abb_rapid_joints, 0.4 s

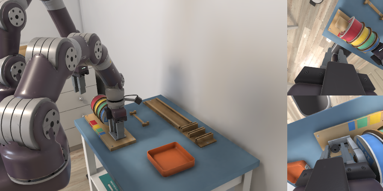R joints -46 53 34 52 0 40 -127, 399 168 40, 0 0 -100, 11 99 0, 36. L joints 33 14 25 117 1 23 -13, 318 358 178, 1 0 -100, 36 -93 0, 23. Torso joints 738. Base. Camera 30 -762 681, 42 80 -44, 87 -49 -5
T_ROB_R: MoveAbsJ [-46.4,53.4,34.0,52.2,0.1,40.1,-127.3], vmax, fine, tool0;
T_ROB_R: g_MoveTo 36.0;
T_ROB_L: MoveAbsJ [33.3,14.1,25.0,117.3,0.6,23.3,-12.5], vmax, fine, tool0;
T_ROB_L: g_MoveTo 23.3;
Set_torso [737.7];
Set_base [0.0,0.0,0.0];

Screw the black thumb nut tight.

T_ROB_R: MoveAbsJ [-46.3,52.6,36.3,50.0,0.1,40.9,-165.2], vmax, fine, tool0;
T_ROB_L: MoveAbsJ [33.3,14.5,24.2,117.8,0.6,23.2,-12.5], vmax, fine, tool0;
